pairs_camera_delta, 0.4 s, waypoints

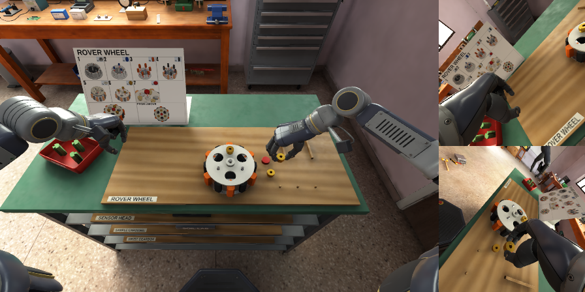R 193 32 626, 0 61 79, -100 -6 5, 19, tips 16 30 124, 23 63 125, 6 64 125, -10 42 57, -22 41 51. L -296 -4 592, 0 61 79, -26 76 -59, 17, tips 15 -25 124, 15 -69 126, 6 -43 74, -10 -40 66, -21 -39 59. Base. Head 0 52. Camera 638, 0 -61 -79

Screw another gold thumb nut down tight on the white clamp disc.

R: position x=-92 y=+5 z=-5 rotation rx=-0.5 ry=-25.7 rz=-33.2 grip=-15 thumb thumb_x=+1 thumb_y=+17 thumb_z=-5 index index_x=-1 index_y=-8 index_z=-2 middle middle_x=-1 middle_y=-10 middle_z=-4 ring ring_x=-1 ring_y=+1 ring_z=-1 little little_x=+0 little_y=+0 little_z=+0 | L: position x=+0 y=+0 z=+1 rotation rx=+0.0 ry=+0.0 rz=+0.0 grip=+1 thumb thumb_x=+0 thumb_y=+0 thumb_z=+0 index index_x=+0 index_y=+0 index_z=+0 middle middle_x=+0 middle_y=+0 middle_z=+0 ring ring_x=+0 ring_y=+0 ring_z=+0 little little_x=+0 little_y=+0 little_z=+1 | head pan=+0.1 tilt=+0.0
